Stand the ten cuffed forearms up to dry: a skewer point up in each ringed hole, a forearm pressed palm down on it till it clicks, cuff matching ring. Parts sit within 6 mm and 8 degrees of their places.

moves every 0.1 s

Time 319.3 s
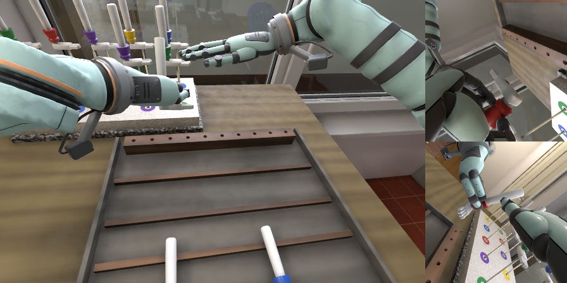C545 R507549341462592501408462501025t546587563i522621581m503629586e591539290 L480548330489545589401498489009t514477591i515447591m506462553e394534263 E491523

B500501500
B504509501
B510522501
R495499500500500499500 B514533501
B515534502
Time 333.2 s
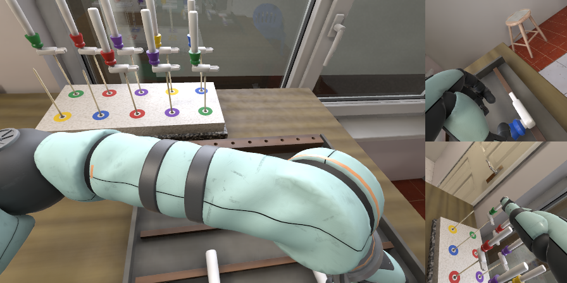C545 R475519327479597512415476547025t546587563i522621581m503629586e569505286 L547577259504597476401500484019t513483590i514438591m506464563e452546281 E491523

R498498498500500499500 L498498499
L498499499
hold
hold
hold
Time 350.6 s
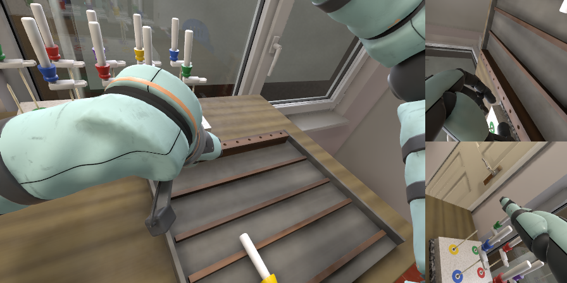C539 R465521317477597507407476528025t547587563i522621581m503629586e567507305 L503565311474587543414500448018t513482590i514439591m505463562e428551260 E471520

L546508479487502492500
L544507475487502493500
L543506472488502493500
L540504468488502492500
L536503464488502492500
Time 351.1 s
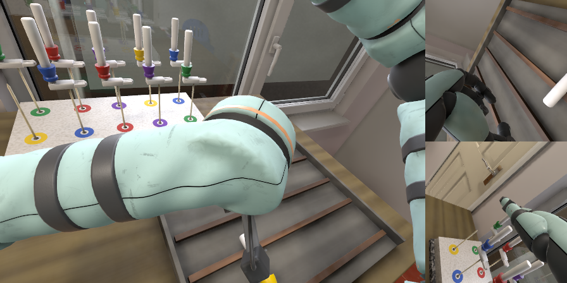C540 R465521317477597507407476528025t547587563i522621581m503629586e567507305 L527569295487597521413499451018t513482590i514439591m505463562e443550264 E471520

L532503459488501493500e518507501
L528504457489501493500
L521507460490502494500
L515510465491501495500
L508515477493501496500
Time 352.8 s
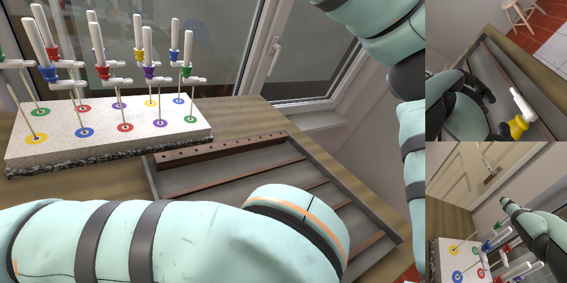C539 R465521317477597507407476528025t547587563i522621581m503629586e566507305 L540578273499600500411499454018t513482590i514439591m505463562e450557264 E471520

L498510501500501499500
L496522503501502499500
L496522502e494526495
L498517500
L500511499
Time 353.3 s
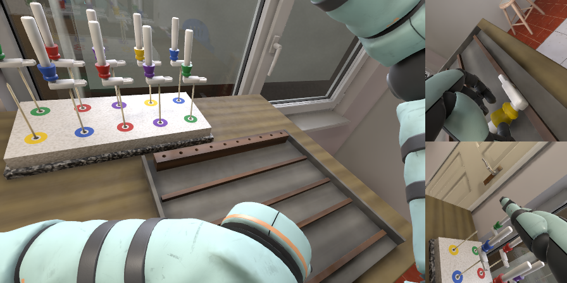C540 R465521317477597507407476528025t547587563i522621581m503629586e567507305 L539588274500600500411500455018t513482590i514439591m505463562e449566262 E471520

L500506499
L499503498
hold
hold
hold
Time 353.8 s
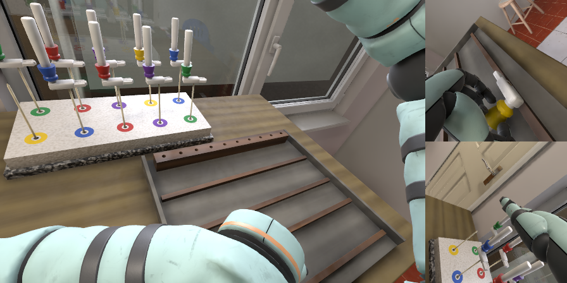C540 R465521317477597507407476528025t547587563i522621581m503629586e566507305 L539590274500600501411500455018t513482590i514439591m505463561e448567261 E471520

L500499499t501498500i500503500
Lt501495500i500505500
Li500505500
Lt500501500i500505500
Li501505500
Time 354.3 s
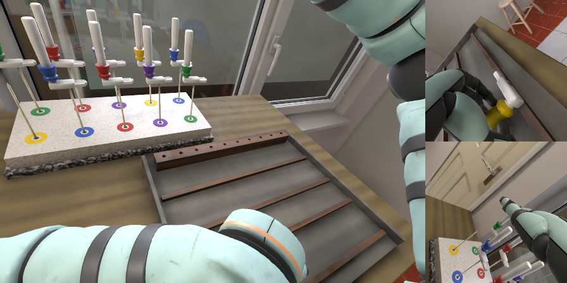C540 R465521317477597507407476528025t547587563i522621581m503629586e566507305 L539590274500600501411500455014t514481590i514445592m505463562e448567261 E471520

Li501505500
Li501505500
Li500501500
Lt500496499i500502498
Lt501493499i501505497m500500498
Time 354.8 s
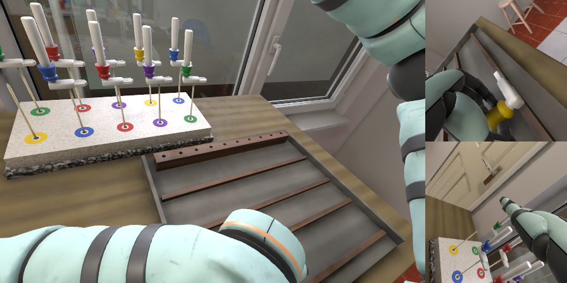C540 R465521317477597507407476528025t547587563i522621581m503629586e566507305 L539590274500600501411500455012t514480590i515448591m505463561e448567261 E471520

Lt500491498i501507496m500500497
Lt500493498
Lt500493497i501509496m500500497
hold
Li502509496m500500497
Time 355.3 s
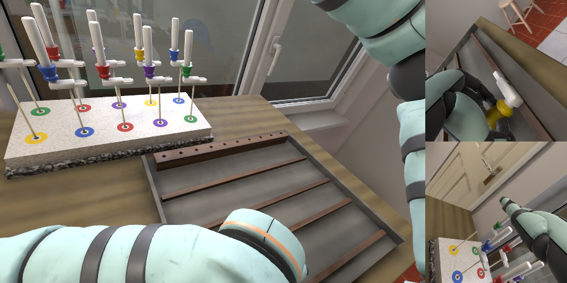C539 R465521317477597507407476528025t547587563i522621581m503629586e567507305 L539589274500600501411500455009t514477590i515448591m505463557e448567262 E471520

L500497499
L500485499
L498472500501500500500m500500498
L489471508507500503500
L480477517514500507500
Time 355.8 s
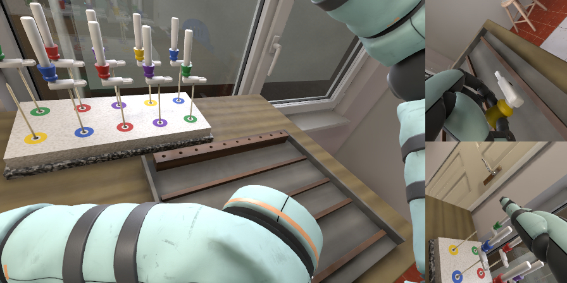C540 R465521317477597507407476528025t547587563i522621581m503629586e566507305 L537581276498600505411501455009t514477590i516447592m505463554e447560263 E471520

L472485521517500509500m500499498
L467491522517500509500e478495498
L464494523517500509500
L462494522518500509500
L460493520518500509500
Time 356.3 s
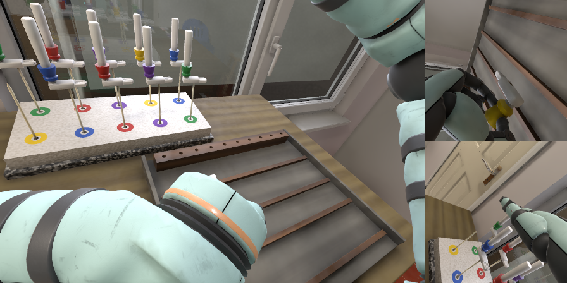C540 R465521317477597507407476528025t547587563i522621581m503629586e566507305 L516575291481590540410501456009t514477590i516447592m505462552e435555262 E471520

L458492519517500509500
L456490519517500509500
L454489518517499508500
L452487517517499508500
L452485516517500509500
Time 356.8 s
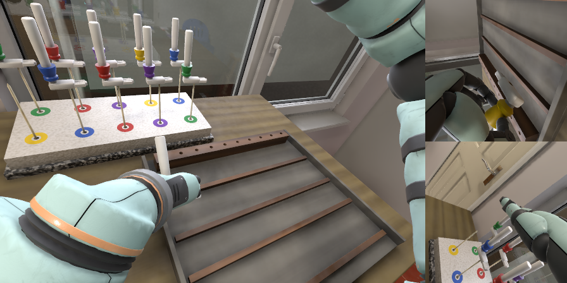C540 R465521317477597507407476528025t547587563i522621581m503629586e567507305 L493570302469571564410501456009t514477590i516447592m505462552e416556255 E471520

L451484514516500509500
L451482514515499508500
L452480514515499507500
R498498499 L453479513514500507500
R486498502501501501500 L453477513514500507500
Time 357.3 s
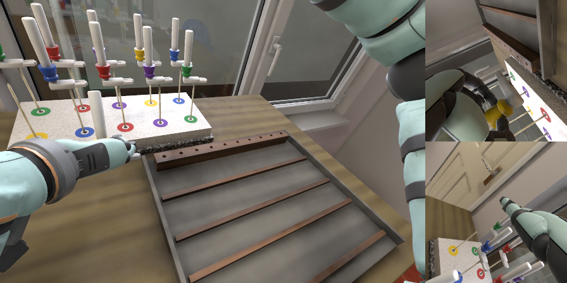C539 R465521317477597507407476528025t547587563i522621581m503629586e566507305 L466560311461544581410500456009t514477590i516447592m505462552e397557240 E471520

R473498506503503501500 L453476513513499507500
R460496509504505501500 L453475513512499506500
R452493511505506502500 L454474513512500506500
R449491513506506503500e450497493 L455473514511500505500
R449490513506506503500e447497488 L456471515511500505500
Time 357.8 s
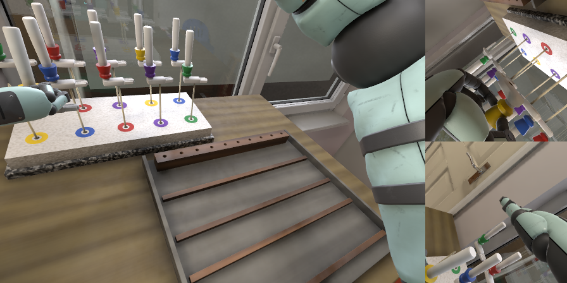C539 R443519324476596516410472534025t547587563i522621581m503629586e545504304 L440545319457520588410500456009t514477590i516447592m505462552e386553225 E471520

R449491513506506503500 L457471516510500505500
R449495513507506503500 L459472518509500504500
R455504511506506503500 L463477520508500504500
R464513509505505503500 L468484520506500503500
R478519506505504503500 L480498514504500502500
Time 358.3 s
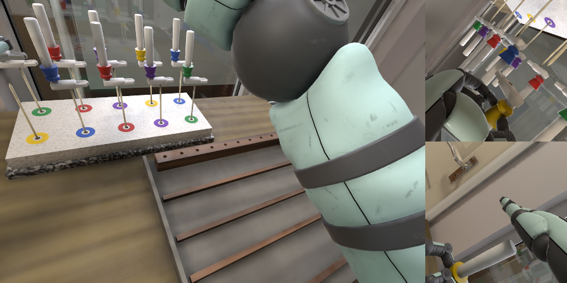C539 R416521331475593528416465541025t547587563i522621581m503629586e518508294 L417532331456502590410500456009t514477590i516447592m505462552e383548219 E471520

R492520502504503502500 L493511507503499501500
R500512500 L500509502
hold
hold
hold
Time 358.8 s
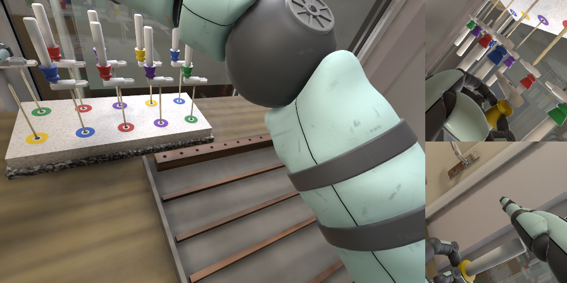C539 R414526332474591531417462541025t547587563i522621581m503629586e517510295 L415536332455500590410501455009t514477590i516447592m505462552e383551219 E471520

hold
hold
R503498500 L502499500
R504498500 L504498500
hold
hold
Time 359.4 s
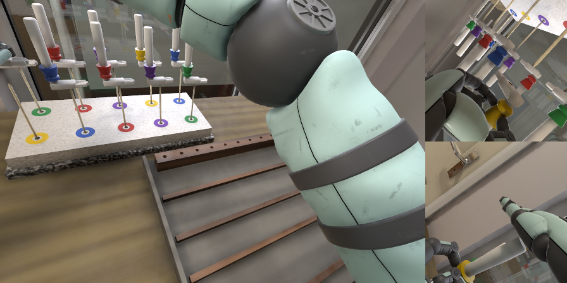C539 R415526332474591531417462541025t547587563i522621581m503629586e517510295 L416536332455500589411501455009t514477590i516447592m505462552e383552220 E471520

hold
L501492498500502500500
L501487496501502499500
L501494497501501499500
L502504499500501500500
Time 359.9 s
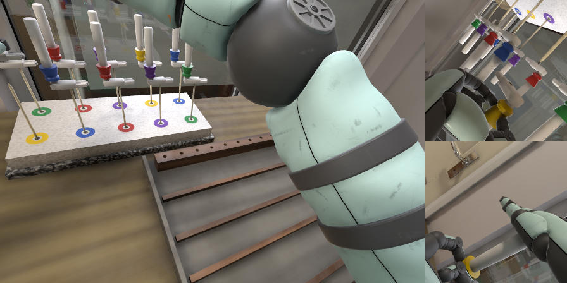C539 R415526332474591531417462541025t547587563i522621581m503629586e517510295 L416534332457500590410502457009t514477590i516447592m505462552e383550219 E471520

L502505499
hold
hold
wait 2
R499505501 L500503501500500499500
R495513502500501501500 L498508501
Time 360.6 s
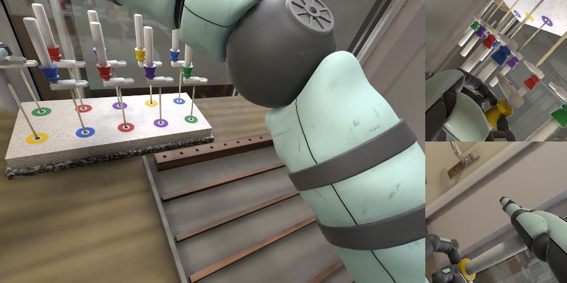C539 R414527333474591531417462541025t547587563i522621581m503629586e516511296 L416536332458501591409502458009t514477590i516447592m505462552e383551218 E471520

R494522503 L498516501
R495527502 L498521501500501500500
R497523501e495510503 L499516501
R499515501 L501509500
R501509499 L502505499
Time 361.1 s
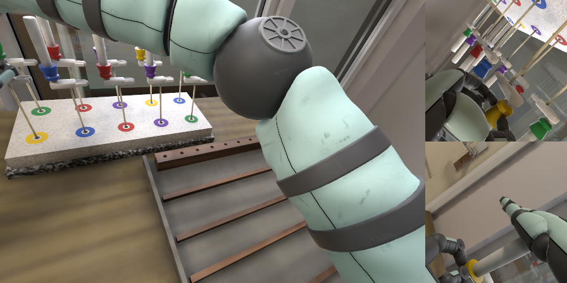C540 R411538334474591531418462542025t547587563i522621581m503629586e515515296 L414544332459501591409503459009t514477590i516447592m505462552e383557217 E471520

R502509499 L503503499
R503511500 L503501499
R503513501 L503499500
R503515503 L502498501
R502518504 L502498501
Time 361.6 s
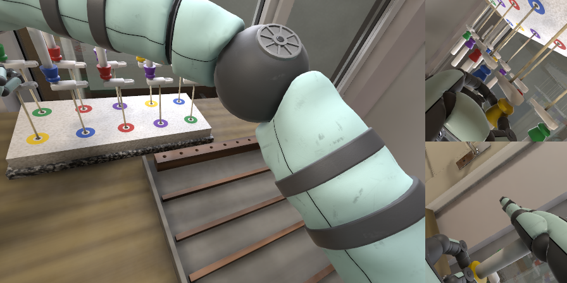C539 R411542334473591531418461542025t547587563i522621581m503629586e515517298 L415547333458501591409503458009t516477590i516447592m505462552e383560218 E471520

R501518505
hold
hold
R501518507501500500500
R501516506
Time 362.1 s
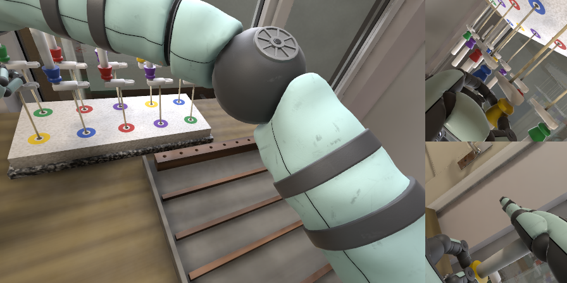C539 R411542335474592530417463542025t547587563i522621581m503629586e514517299 L415547334458501591409503458009t516477590i516447592m505462552e383560220 E471520

R502507504
R504496502 L500499502
R508483499 L500498500500500499500
R511473494 L500499497
R509468493 L500499494501500499500
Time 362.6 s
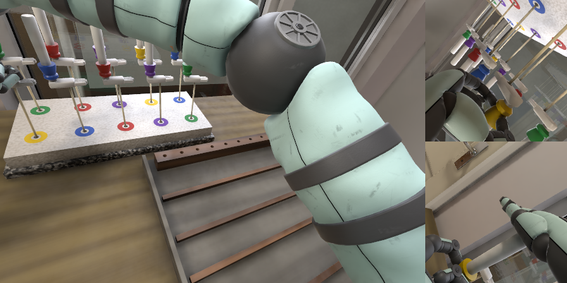C540 R415535333474592531418463542025t547587563i522621581m503629586e519513297 L415546332459501591409504459009t514476590i516447592m505462552e383559217 E471520

R505472496 L500500494
R502484499 L500501497500500499500
hold
hold
hold
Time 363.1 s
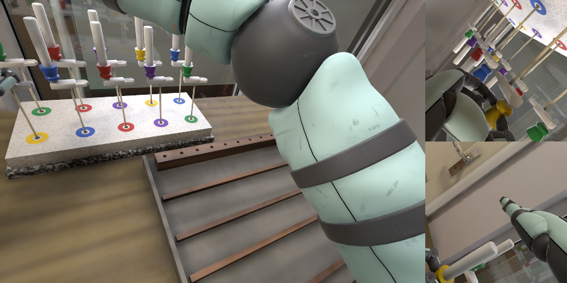C539 R415529332474591531418462542025t547587563i522621581m503629586e518511297 L415547331459501591409506459009t514476590i516447592m505462552e383561216 E471520

R515496504499499500500e510498506 L502499499t500496499i501508497
R529492508498498499500e525496512 Lt500499499i500503499
R540490512497497498500e532497515 L502499499500500500500t500501500i500499500
R547489515497497498500e537499516 L501499499t500501500
R550488515496497498500e538501515 L499499499t500502500i500498500
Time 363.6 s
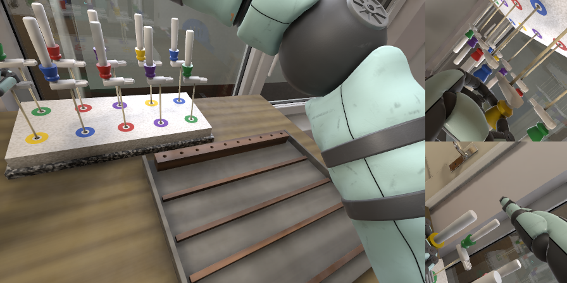C539 R431525337474593527415465540025t547587563i522621581m503629586e533508302 L415547331459501591409506459011t514478591i515446593m505462552e383561216 E471520

R551488515496496498500e538503513 L499499498t500503500i500498499
R551487515496496497500e537504509 L503499494t499506500i499493499m500500502
R552487516496497497500e534505507 L507498488t500504500m500501505
R551488516496497497500e531506505 L509499482i499496500
R551487516496496498500e529505503 L509497477499500499500m500500505
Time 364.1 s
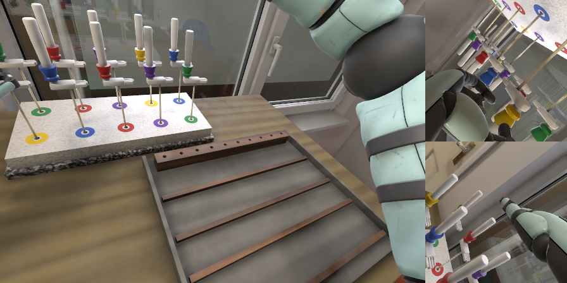C539 R458519346477595519412471537025t547587563i522621581m503629586e555509307 L416547326459501591409506459019t513483591i514439592m505463556e382562213 E471520

R551488516496496498500 L504491474493500497500m500500505
R551487516496497497500 L498483475486500494500m500500504
R551487515496497497500 L490475484483500493500m500500503
R549488515496497497500 L483470494482500493500e500447494
R545490515496497498500 L479468501482500492500
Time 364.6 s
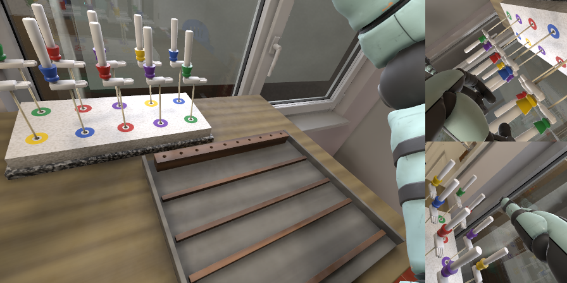C539 R486513355480597511408477532025t547587563i522621581m503629586e568511307 L413538317460527587410505457019t514483591i514439592m505463562e378540205 E471520

R539491513496497498500 L478467504482500491500
R531492510497498498500 L480467504482500492500
R524493506 L481468504483500492500
R513496502500499499500 L480469504483500492500
R504498500 L481469504483500492500
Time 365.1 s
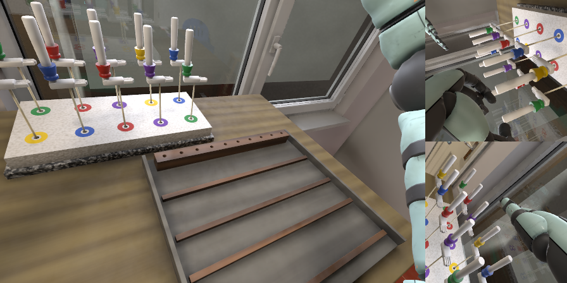C540 R502509360481598506407480530025t547587563i522621581m503629586e572511306 L401521319467560573410504456019t514483591i514439592m505463562e384526214 E471520

L483473502485500493500
L486478500488500495500
L493487499493499497500
L499495498498499499500
hold
